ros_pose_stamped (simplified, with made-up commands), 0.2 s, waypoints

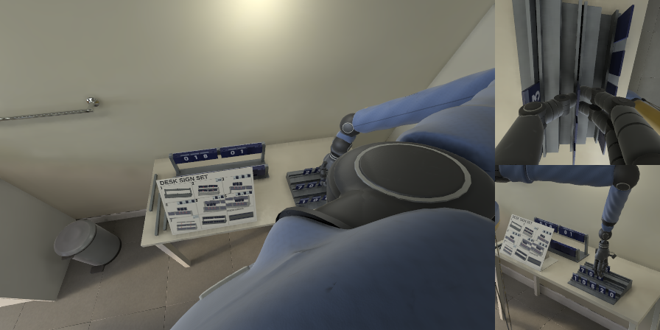R 269 -740 89, -5 4 -100, -86 51 6, 0, tips 0 -11 176, 15 10 177, -15 10 178. Base. Head -41 52. Camera 109 -61 952, 47 -40 -79, -65 -76 0
pose: {position: {x: 0.2694, y: -0.7396, z: 0.0889}, orientation: {x: 0.493, y: -0.869, z: -0.029, w: 0.013}}
gripper: {position: 0.0000}
thumb: {thumb_x: 0.0000, thumb_y: -0.0106, thumb_z: 0.1759}
index: {index_x: 0.0152, index_y: 0.0102, index_z: 0.1773}
middle: {middle_x: -0.0152, middle_y: 0.0095, middle_z: 0.1777}
base: {forward: 0.0000, left: 0.0000, turn_left: 0.000}
head: {pan: -0.713, tilt: 0.905}

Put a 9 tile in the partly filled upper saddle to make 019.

pose: {position: {x: 0.2695, y: -0.7400, z: 0.1044}, orientation: {x: 0.493, y: -0.869, z: -0.029, w: 0.013}}
gripper: {position: 0.0004}
thumb: {thumb_x: 0.0000, thumb_y: 0.0214, thumb_z: 0.1563}
index: {index_x: 0.0152, index_y: -0.0138, index_z: 0.1643}
middle: {middle_x: -0.0152, middle_y: -0.0161, middle_z: 0.1647}
head: {pan: -0.710, tilt: 0.905}
